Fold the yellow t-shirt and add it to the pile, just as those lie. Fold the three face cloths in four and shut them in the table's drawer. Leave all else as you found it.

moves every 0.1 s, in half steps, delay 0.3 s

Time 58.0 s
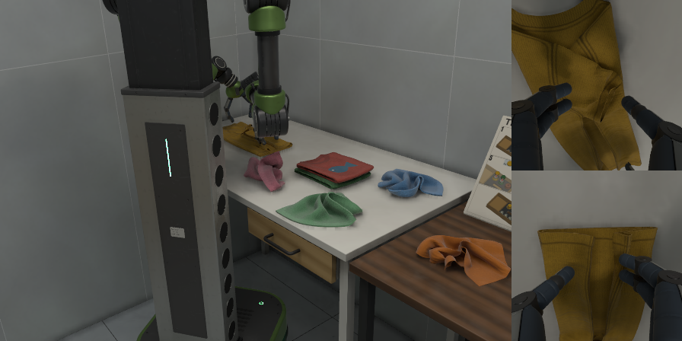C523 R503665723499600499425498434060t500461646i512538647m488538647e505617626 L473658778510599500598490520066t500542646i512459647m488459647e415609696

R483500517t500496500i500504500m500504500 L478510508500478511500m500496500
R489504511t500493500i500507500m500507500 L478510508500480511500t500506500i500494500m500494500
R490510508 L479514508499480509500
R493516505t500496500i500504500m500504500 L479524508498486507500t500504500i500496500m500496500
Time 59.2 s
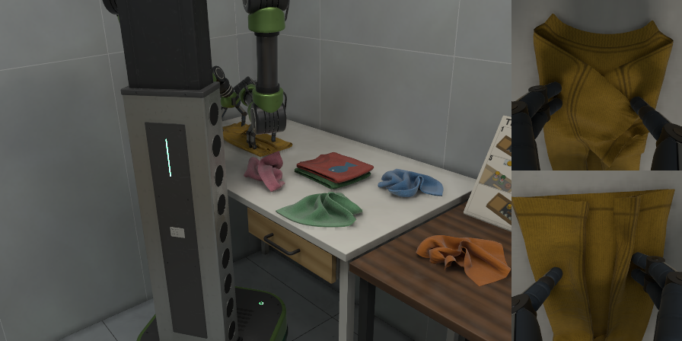C523 R497671729499600500424499436089t500446646i512553647m488553647e503617634 L463671782499600499590502543089t500553646i512447647m488447647e414610695

Lt500501499m500500499
hold
R499504498 L499504498
Rt500501500 Lt500501500
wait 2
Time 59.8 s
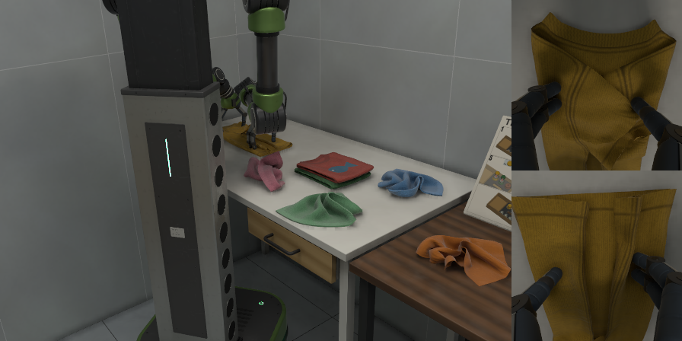C523 R497671729499600500424499435089t500446646i512553647m488553647e503617634 L463671782499600499590501543091t500554645i512447647m488446646e414610695

R500504496m500500499 L499504496m500501501
R502504493 L499504496500498500500i500501500
R505504490 L495504493500496500500
R505504485 L495504491500494500500
R506504481 L494504489500492500500
R507504478 L492504486500490500500t500500501
R506504476m500500501 L490504485500490500500t500499501
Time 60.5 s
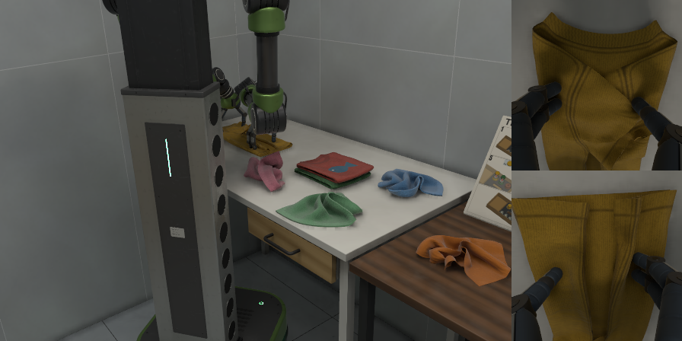C523 R497671729499600500424499435089t500446645i512553647m488553646e503617633 L463671782499600500590501544091t500555645i512447647m488447646e414610695

R506504476 L489504483500490500500
R504504477 L489504483500492500500i500500499
R502504478 L488504481500492500500t500498500
R502504478m500501500 L488504479500492500500
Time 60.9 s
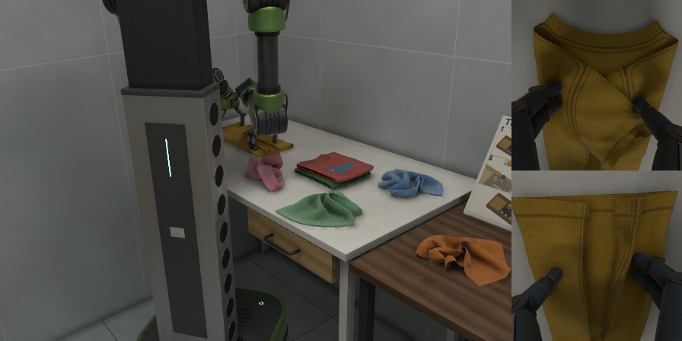C523 R498671725499600500424499436089t500446645i512553647m488553646e504617630 L462671780499600500587501550091t500556646i512448647m488448647e413611693

R500504477 L488504479500492500500t500498500i500499500
R500504477 L487504477500492500500m500499500
R497504475 L486504475500492500500i500499501
R497504475i500499500 L486504473500492500500
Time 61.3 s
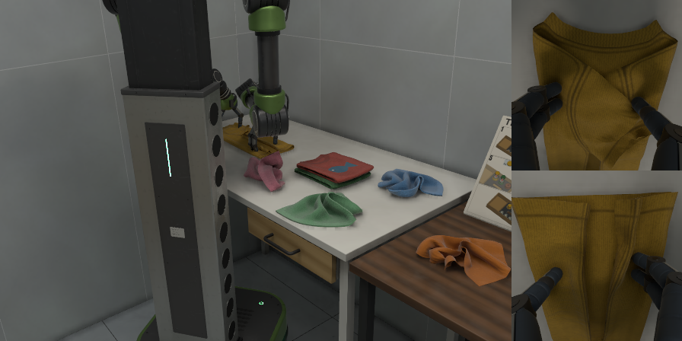C523 R499671722499600500423499436089t500446645i512553647m488552647e505617627 L460671777499600500584501554090t500555646i512448646m488448647e412612689

R497504475 L485504471500494500500
R496504478 L488504473500494500500
R497504480 L489504476500494500500m500499500
R496504484 L490504480
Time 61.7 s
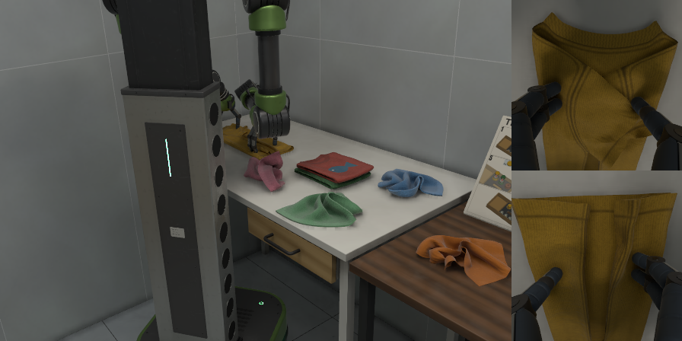C523 R498671719499600500424499436089t500446645i512552646m488553647e506617624 L458671774499600500581501558090t500554646i512447647m488447647e410614685

R497504486 L492504484
Ri500501500 L494504489500498500500
hold
hold
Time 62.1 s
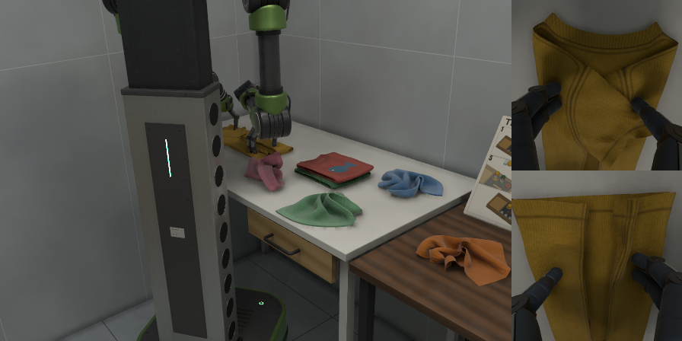C523 R498671716499600500424499435089t500446645i512552646m488553647e506617621 L456671770499600500580501560090t500554646i512447647m488447646e408615681

hold
R505504490 L503504490
R509504484 L507504485
R516504475 L514504475
R521504471 L518504470t500499500m500500501
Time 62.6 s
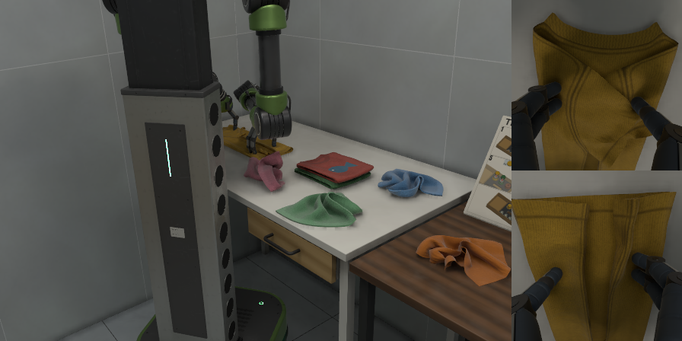C523 R497671715499600500424499435089t500446645i512552646m488553647e507617621 L456671769499600500579501561090t500554646i512447647m488447646e408615680

R524504467 L521504466
R526504467 L521504466
R525504465i500500501 L523504466
R523504466 L522504468i500501500
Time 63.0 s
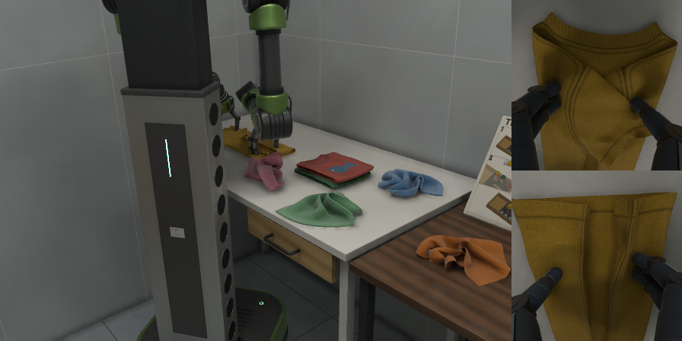C523 R500671712499600500424499435090t500446645i512553646m488553647e507617617 L458671766499600500579501561090t500553646i512447647m488446647e408616678

R521504471 L519504471m500501500
R517504477 L515504477m500502500
Ri500499500m500499500 Lt500501500
L503504492
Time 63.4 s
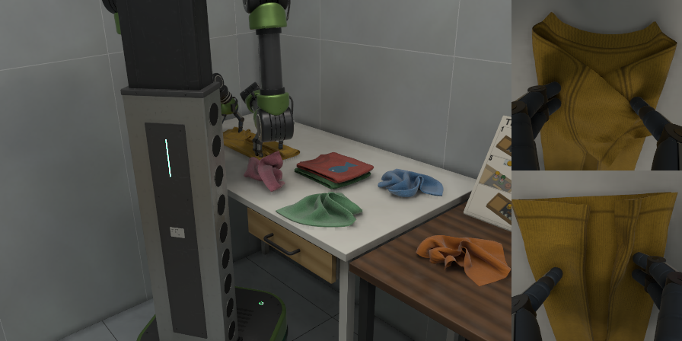C523 R504671706499600500424499435090t500446645i512554647m488554647e508616611 L463671760499600500579501561090t500553646i512447647m488446647e407616675

R502504495i500498500
hold
hold
R503500497499504498500 L500500496500502500500m500502500
R503496497499508498500i500498500m500499501 L500496496500506500500t500499500m500501500
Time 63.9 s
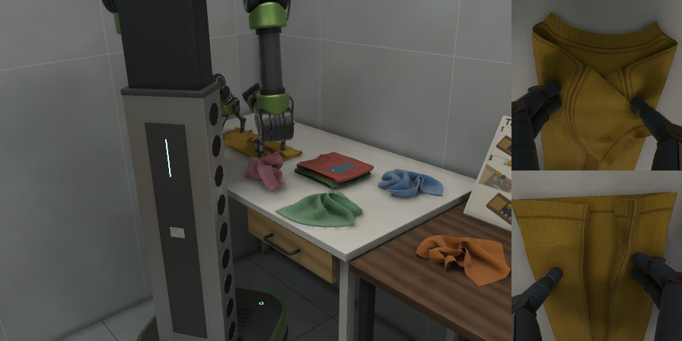C523 R506671705499600500424499435090t500446645i512553647m488553646e508615608 L464671759499600500579501561090t500554646i512447647m488447647e407616674

R506490498499512498500m500498501 L502490495499508498500t500500499i500501500m500502500
R506484500499514498500t500501500i500499500m500499500 L502484495499510498500t500499500m500501500
R506478500499518498500t500504500i500497500m500497500 L502478495499512496500
R506474500497522499500t500508500i500495500m500494500 L502474495499516496500t500498500m500501500
R504472500499524498500t500501500i500499500m500499500 L504470494499518496500t500499500i500501500
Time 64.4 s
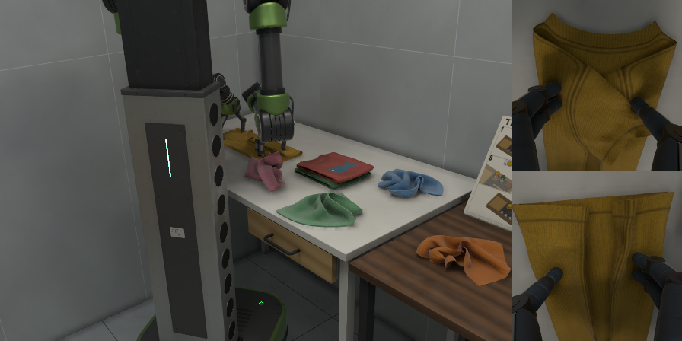C523 R506671704499600499421499438089t500447646i512552647m488553647e508616609 L464671758499600499581501559089t500553645i512447647m488447647e407616674

R505472502499524498500 L504472494501522497500
R502478506502524499500 L499478496503522501500i500502500m500501500
R499482509505524502500t500499500i500501500m500500499 L496484500504524505500t500499500i500501500
R494488513508524505500i500499500 L490490502507524508500t500495500i500503500m500503500
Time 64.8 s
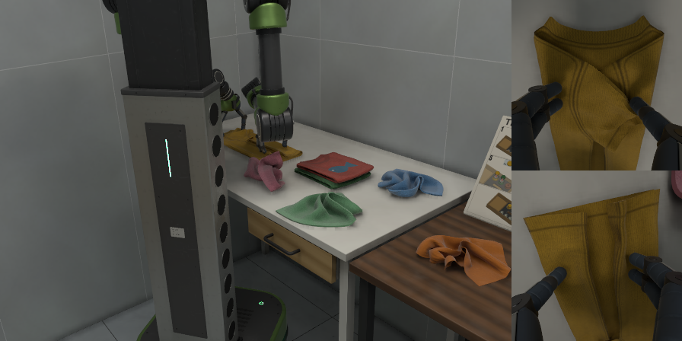C523 R508666705500600499414499449080t500452646i512549647m488549647e508616612 L465666757501600499586500551087t500552645i512448647m488448646e407616674

R493490515511522507500t500501500 L488496502508526510500t500498500i500502500
R492492518512522508500 L486500503511526511500t500496500i500504500m500504500
R492492518512524508500m500499500 L487502505511528511500t500499500i500501500m500501500
R492494518512526510500t500501500i500499500 L489500504511528511500t500501500i500501500
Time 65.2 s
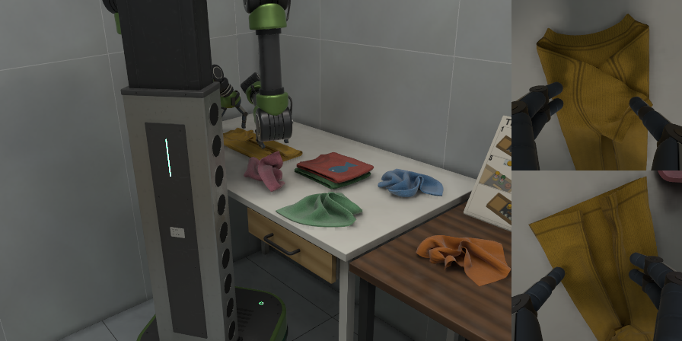C523 R508663706499600502407500463083t500449646i512550647m488549646e507616614 L465663757499600501593501538085t500551645i512449647m488449646e407616675

R492494518512526510500 L489500506511528511500t500501500i500501500m500501500
R493494520512526510500t500504500i500497500m500496501 L491498505511528511500
R494494519513528512500t500502500i500498500m500498500 L493498505511528511500t500499500
R495494521513528512500t500504500i500497500m500496500 L495498504510528509500i500501500
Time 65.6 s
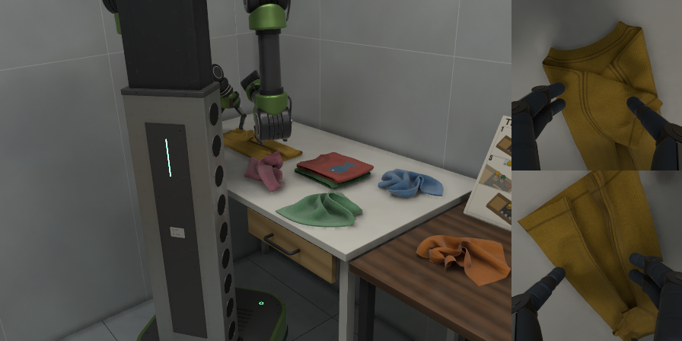C523 R506662710494599510403497477082t500450646i512549647m488549646e507617616 L462663759493599508598505521080t500548645i512452647m488452646e407616675

R495494521514528514500t500501500i500499500m500499500 L498498505510530509500m500501500
R495492521514530514500 L500498504510530509500t500495500i500504500m500504500
R497494520512530515500i500499500 L500498504510530509500t500499500i500501500m500501500
R499494520512532515500 L501496504509530507500t500495500i500503500m500503500
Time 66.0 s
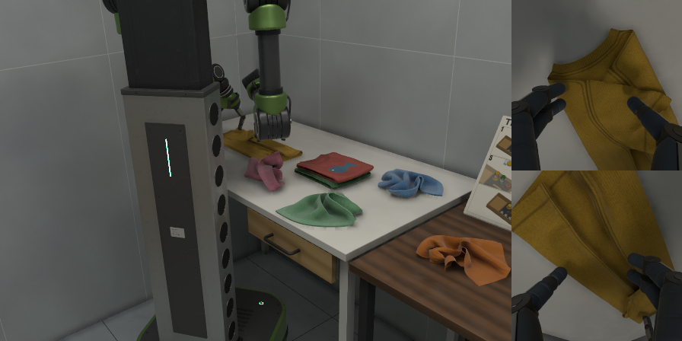C523 R505661714490598519401491494077t500453646i512547647m488546646e506617618 L461663760488598516599511504079t500549645i512452647m488452646e408616675

R501494521512532515500t500501500m500499500 L502496506511530507500t500500501i500501500m500501500
R501492521512532515500i500499500 L504496505511530507500
R503492520512532515500 L505496502511530507500t500501500i500501500m500501500
R503492520512534515500t500504500i500497500m500497500 L507496502509530507500
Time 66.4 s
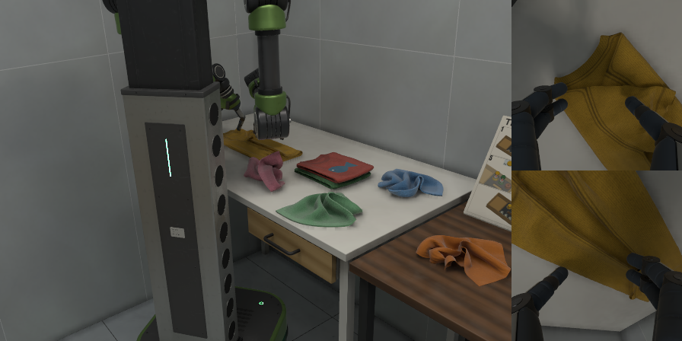C523 R504660719485595529402481511075t500454646i512546647m488546646e506617620 L461663761487596525598517486074t500546645i512454647m488455646e408616676

R505492519513534517500t500501500i500498500m500498500 L510496503509530507500
R507492519513534517500t500504500i500497500m500497500 L511496502509532507500t500496500i500503500m500504500
R509492518511536517500t500501500i500499500m500499500 L511494502511532507500t500498500i500502500m500502500
R511492517510536515500t500499500i500499500 L513494500510532505500t500496500i500503500m500503500
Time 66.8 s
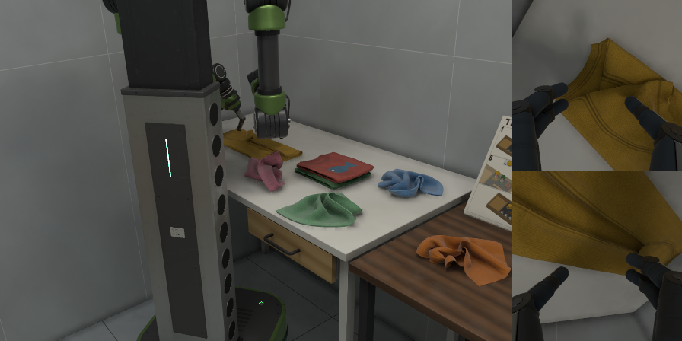C523 R505658723484590539409471530073t500455646i512545647m488545646e505617621 L462662763489594534592522469073t500546646i512456646m488456646e408616675

R511494517510536515500t500499500i500499500 L515494499510532505500t500499500i500501500m500501500
R513494517511536517500m500499500 L516496498508532505500
R515494516509538518500t500501500 L516496498508532505500i500501500
R516494515509538518500t500504500i500497500m500497500 L518496497510532505500
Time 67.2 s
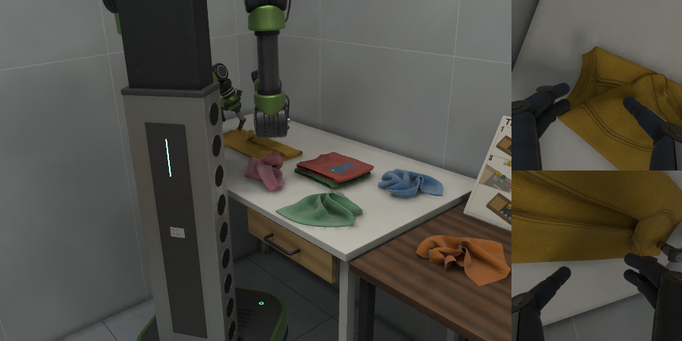C523 R506657727485586549421459546069t500457646i512543647m488543646e505617623 L464662763492591541583529453068t500543646i512458647m488458646e409616676

R518494513506538517500t500502500i500498500m500498500 L519494495510532505500t500499500
R519494510506538517500t500504500i500497500m500496500 L521494492510532505500i500501500m500501500
R521494509506540517500t500501500i500499500m500499500 L521494492510534505500
R522494509506540517500t500499500 L522496492510534505500t500496500i500503500m500504500
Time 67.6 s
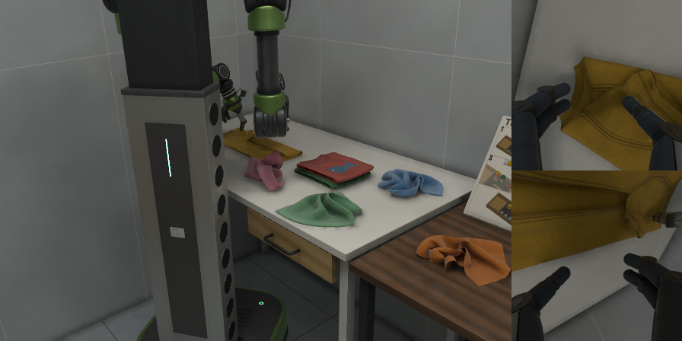C523 R509656730488581558439448560067t500457646i512542647m488542646e505617624 L467661763499588548571534439067t500542646i512458647m488459646e409616676

R522496507506540517500t500499500i500499500 L522496492508534505500t500498500i500502500m500502500
R522496507505540519500 L524496491508534505500t500496500i500504500m500503500
R523498504505540519500t500501500m500499500 L525496488508534505500t500499500i500501500m500501500
R525496503504540518500t500504500i500497500m500497500 L527496486510534505500t500501500
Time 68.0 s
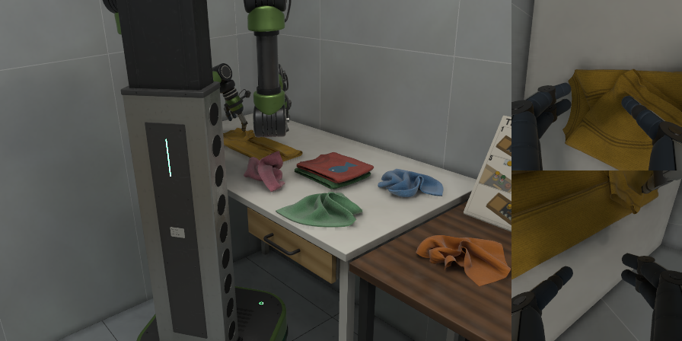C523 R513655733495578563462440570063t500460646i512540647m488539647e505617625 L472660762507585553556541428064t500541646i512459647m488460646e409616675

R524498502504540516500t500501500i500499500m500499500 L527496486510534503500t500501500i500501500m500501500
R523498500502540516500t500504500i500496500m500497500 L526494484510534503500
R525498497501540519500t500501500i500499500m500499500 L527496481508534503500t500499500
R524498495501540519500 L527496481508534505500t500495500i500503500m500503500
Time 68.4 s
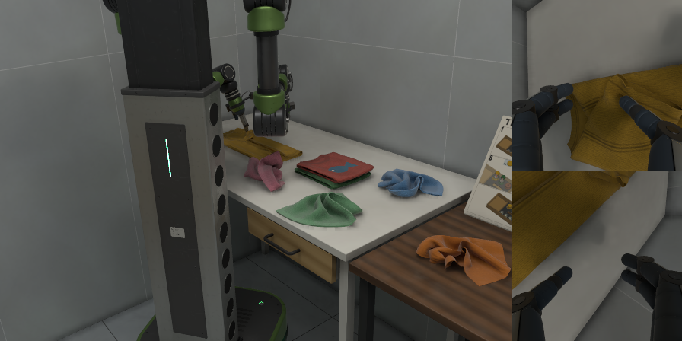C523 R518655734502575566488435575062t500460646i512539647m488539647e505617626 L477660761515582555538547420060t500539646i512462647m488462646e410616675

R523500493500538517500t500499500 L525496482508532505500t500499500i500501500m500501500
R515500494500526511500 L518496485505522502500
L507498491503512501500
hold
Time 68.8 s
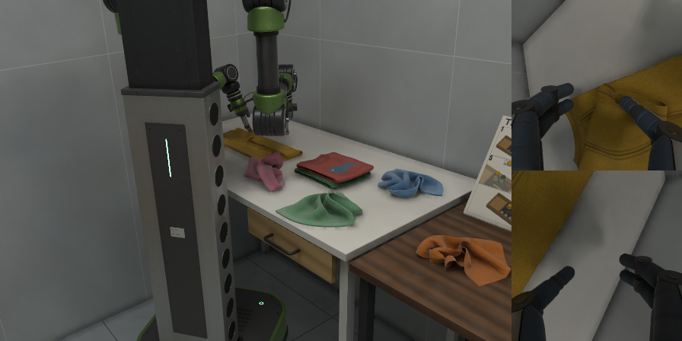C523 R522655734511575565514434574058t500462646i512537647m488537647e505617627 L482659758526579555519552417058t500538646i512463647m488463647e411616675

hold
hold
hold
R507500497500514506500t500501500 L510498492504512500500t500499500m500501500
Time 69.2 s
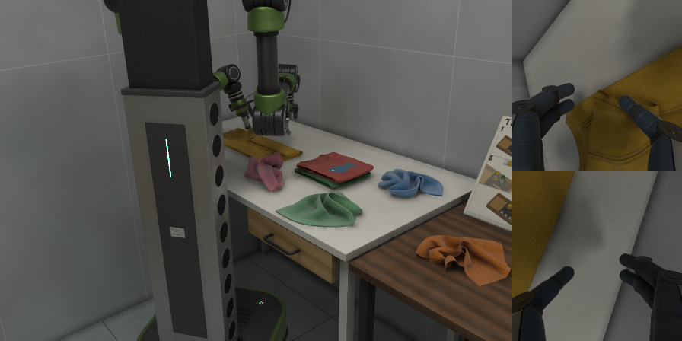C523 R525655733514576563526436572058t500462646i512537647m488537647e505617628 L484659756530578554509554417057t500538646i512464647m488463647e411616675

R515502494500528513500i500499500 L522498483507524502500i500501500
R522502490497538516500t500504500i500497500m500497500 L527498475508534503500t500496500i500503500m500503500
R521502488498540518500t500501500i500498500m500498500 L528498472508536505500t500499500i500501500m500501500
R520502486496540518500t500504500i500497500m500497500 L527498470508536505500t500496500i500503500m500503500
R520504484496538518500t500501500i500499500m500499500 L527498470508536505500t500499500i500501500m500501500
